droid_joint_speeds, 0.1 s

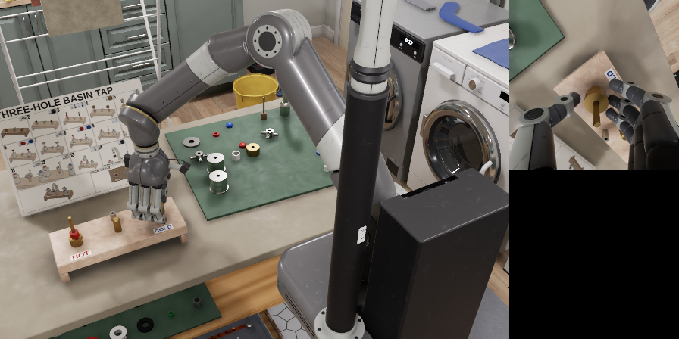R joints -13 38 26 97 -36 58 -107, 542 310 99, 0 0 -100, -76 65 0, 48, tips 0 -37 176, 30 34 178, 0 35 178, -30 35 178. Torso joints 813. Base. Camera -552 558 1054, 71 -35 -61, -45 -89 -2

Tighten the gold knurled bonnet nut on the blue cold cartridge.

[0.18, 0.08, 0.26, -0.02, -0.24, 0.08, -1.93, 0.69, 0.000, 0.000, 0.000, 0.000, 0.000, 0.000, 0.000, 0.000, 0.000, 0.000, 0.000, 0.000, 0.001, 0.000, 0.000, 0.00]
